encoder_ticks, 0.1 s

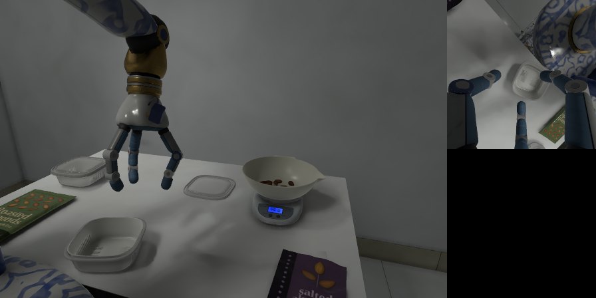R joints -65 8 13 110 -6 79 -116, 154 299 163, 2 -30 -96, -96 -27 6, 74, tips 0 -47 147, 38 22 147, -38 22 147. Torso joints 374. Camera 441 -101 385, -29 90 -33, 95 31 0
1310,2136,2193,3304,1975,2943,727,74,0,-47,147,38,22,147,-38,22,147,374

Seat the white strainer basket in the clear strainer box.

1320,2134,2189,3266,1971,2986,709,100,0,-59,147,50,29,147,-50,29,147,374
